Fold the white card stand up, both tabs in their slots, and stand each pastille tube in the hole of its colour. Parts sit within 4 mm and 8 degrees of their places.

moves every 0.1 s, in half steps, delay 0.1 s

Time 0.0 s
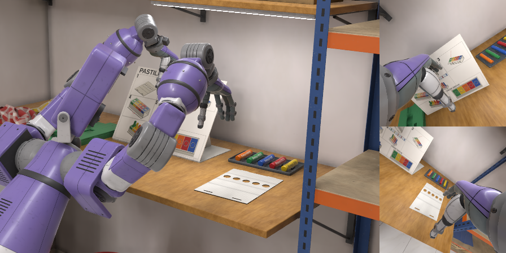C516 R518615677500600500560500580096t515488623i521606624m504606625r487607622e480613605 L484611784500600500440500420096t515512623i521394624m504394625r487393622e413612766

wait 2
R500502500 L500502500
Re501496496 Le497498506
Re501494492 Le497496508
Re504490490 Le495494509
Re504490490 Le494496511
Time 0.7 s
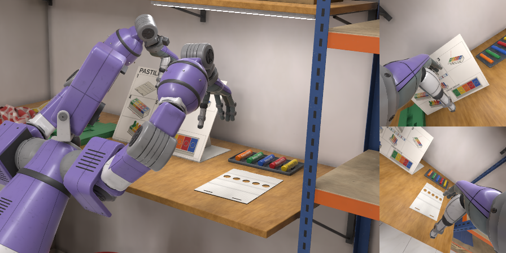C516 R518615677500600500559500580096t515488623i521606624m504606625r487607622e480612604 L484611784500600500440500420096t515512623i521394624m504394625r487393622e412611766

Re504488488 Le494492511
Re504488488 L500502502e492492513
Re504486486 Le492490513
Re504484486 Le492490513
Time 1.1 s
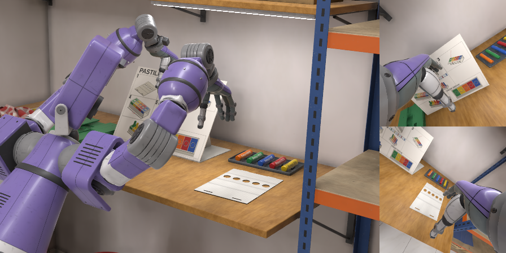C516 R518615677500600500559500580096t515488623i521606624m504606625r487607622e480610602 L484611784500600500440500420096t515512623i521394624m504394625r487393622e411610769

Re504484486 L502502500e492488513
R500502500e504482484 Le490486513
Re504482484 Le490486513
Re504480486 Le490486513
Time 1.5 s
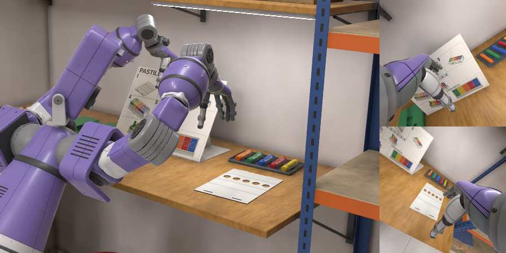C516 R518615677500600500560500580096t515488623i521606624m504606625r487607622e481607599 L484611784500600500440500420096t515512623i521394624m504394625r487393622e409607771

Re502480486 Le488486510
Re502478486 Le488484510
Re502478486 Le490484511
Re500476486 Le489484508
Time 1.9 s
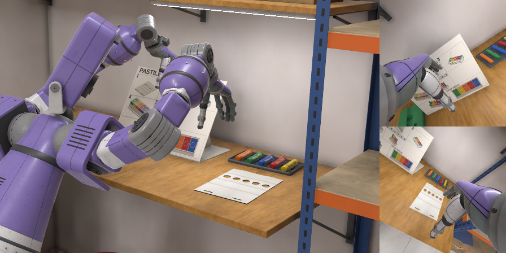C516 R518616677500600500559500580096t515488623i521606624m504606625r487607622e482603596 L484612784500600500440500420096t515512623i521394624m504394625r487393622e407604773

Re500476488 Le491484509
Re498474488 Le491484509
Re496472489 Le489484506
Re496472489 Le491484507
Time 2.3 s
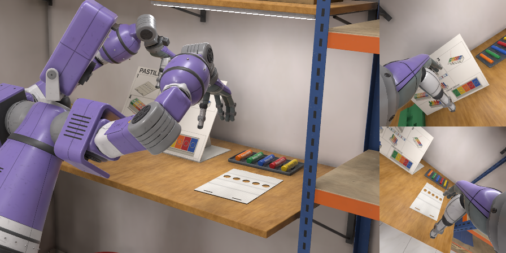C516 R518616677500600500559500580096t515488623i521606624m504606625r487607622e482598593 L484611784500600500440500420096t515512623i521394624m504394625r487393622e405601775

Re496470489 Le491484507
Re496468489 Le491482505
Re494464489 Le489480504
Re493464491 Le489480504
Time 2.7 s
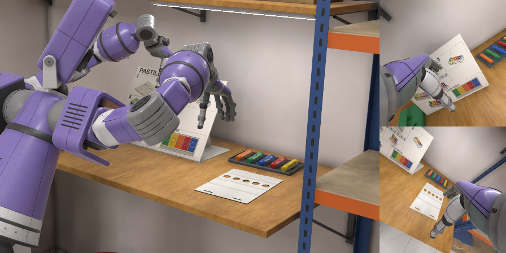C516 R518616677500600500560500580096t515488623i521606624m504606625r487607622e481591591 L484611784500600500440500420096t515512623i521394624m504394625r487393622e403597776

Re495464491 Le490480502
Re495464491 Le490480502
Re497466493 Le491480503
Re497468493 Le492482501
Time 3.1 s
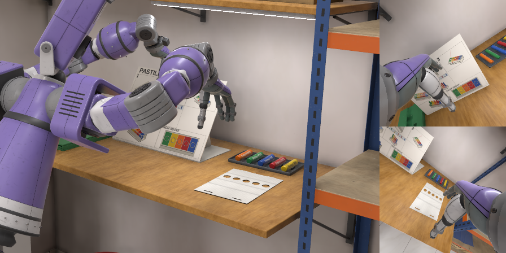C516 R518616677500600500559500580096t515488623i521606624m504606625r487607622e480584589 L484612784500600500440500420096t515512623i521394624m504394625r487393622e401593777

R500498500e499472496 L498500500e492484501
Re499474496 Le494484499
Re501478496 L500498500e496488499
Re501480496 Le496488497
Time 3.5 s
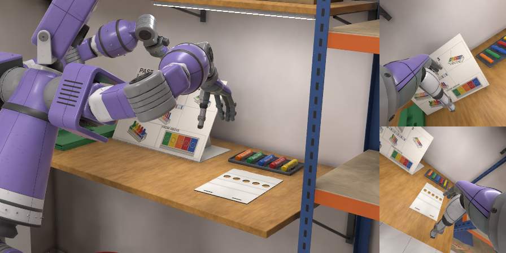C516 R518616677500600500559500580096t515488623i521606624m504606625r487607622e479578587 L484612784500600500440500420096t515512623i521394624m504394625r487393622e399590777

hold
R500498500e500488498 Le496490499
Re500490498
L500494500
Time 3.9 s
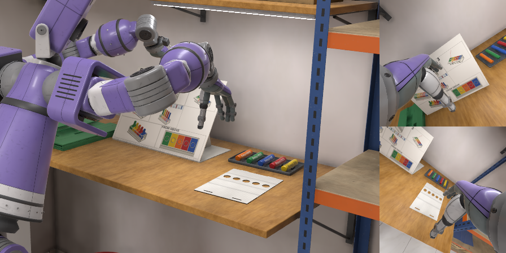C516 R518616677500600500559500580096t515488623i521606624m504606625r487607622e479575587 L484612784500600500440500420096t515512623i521394624m504394625r487393622e398588777

hold
hold
hold
hold
hold
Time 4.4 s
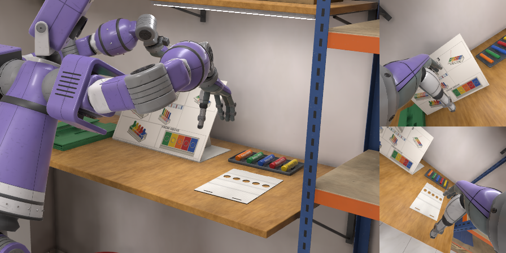C516 R518615677500600500559500580096t515488623i521606624m504606625r487607622e479574587 L484611785500600500440500420096t515512623i521394624m504394625r487393622e398587777

hold
Lt514491502i501494498m500497500
Lt545465498i502482491m500486497r499494498
Lt559435481i504473484m500477494r498484493
Lt540415461i504470477m500466485r496470483
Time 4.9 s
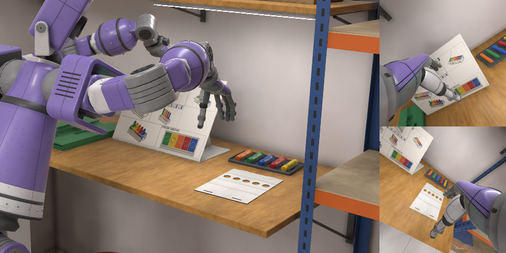C516 R518615677500600500559500580096t515488623i521606624m504606625r487607622e479574587 L484611785500600500440500420093t548492624i522383619m504384624r487389620e398587777

Lt500419454i503481484m500472484
Lt480447469m500479484r497481485
Lt479476486i501497496r499491491
Lr499494494
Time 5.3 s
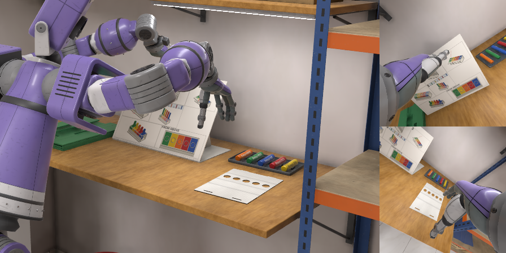C516 R518615677500600500559500580096t515488623i521606624m504606625r487607622e479574587 L484611784500600500440500420032t563401576i526359600m504349605r483359602e398587777

Lt495497499i500500499
Rt515509502i501506498m500502500 Li501497496m501499499
Rt545536498i502518491m500514497r499507498
Rt559565481i504527484m500523494r498516493
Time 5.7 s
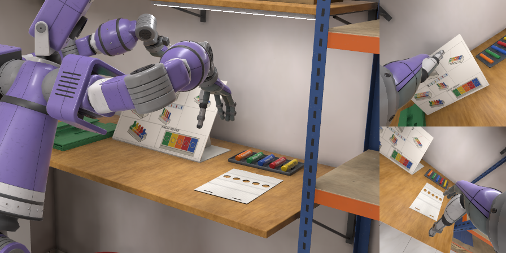C516 R518615677500600500559500580096t525493625i522609623m504608625r487607622e479574587 L484611784500600500440500420028t556396574i526360602m504347602r482355597e398587777

Rt540585461i504530477m500534485r496530483
Rt500580454i503519484m501528484 Li500497496
Rt479552469m501521484r497519484
Rt482523487i501501498m500510491r499509491
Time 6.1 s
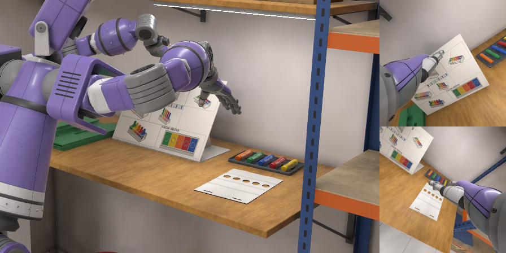C516 R518615677500600500560500580039t572589583i526640601m504646609r484637605e479574587 L484611785500600500440500420028t556396574i527360601m505346602r482355598e398587777

Rt491507496i500496503m500502498
Rt499500502i498473513m500483512r500493506
Rt503496503i497453510m500456516r502469516
Rt504495504i498450499m500446507r503450511
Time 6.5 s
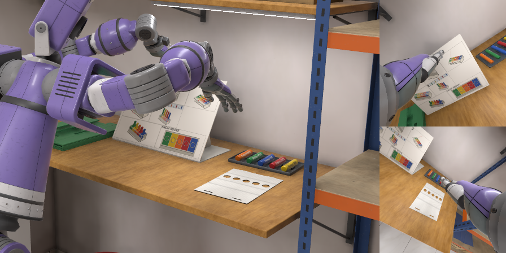C516 R518615677500600500559500580015t559601577i525623611m504640612r483638603e479574587 L484611785500600500440500420028t556396574i526360601m505346602r482355598e398587777

Rt504496502i499470493m500457497r503450498
Rt503498500m500478494r502468492
Rt502499500i500496497m500491496
Ri500498498m500495497r500495498
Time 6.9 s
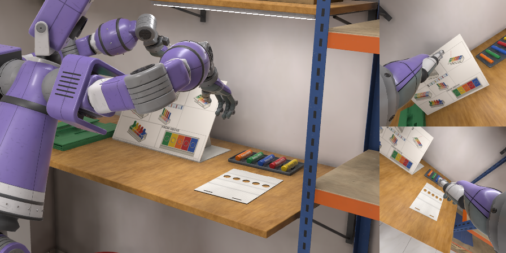C516 R518615677500600500559500580000t564597579i523582606m505588614r487581607e479574587 L484611785500600500440500420028t556396574i526360601m505346602r482355598e398587777

L500500498
R503506507r500499500 L501506492500504500500
R509514518498498498500 L502514484500510500500
R519528535497494495500 L506528473500518498500
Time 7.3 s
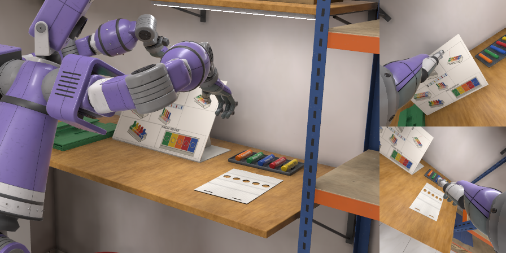C516 R519616678500600500559500580000t564596579i523580605m505584611r487578606e480574587 L484612783500600500439500421028t556396574i526360601m505346602r482355598e398587777

R528540553495492495500 L508540459500528498500
R537554573493490493500 L513556443500538498500
R543566586491488491500 L515568427499548496500
R548574594489486490500 L517578418499554496500
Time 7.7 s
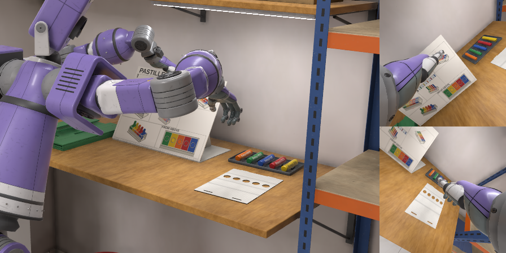C516 R525625690504600496554501584000t564596579i523580605m505584611r487578606e492579596 L486621774502600501423502437028t556396574i526360601m505346602r482355598e397593778

R550574597490488488500 L517580416499554496500e494550499
R550576599490488488500 L517582414499556496500
R550574599490486488500 L517580414499556496500
R550576597490486488500e528580606 L517582414499556496500
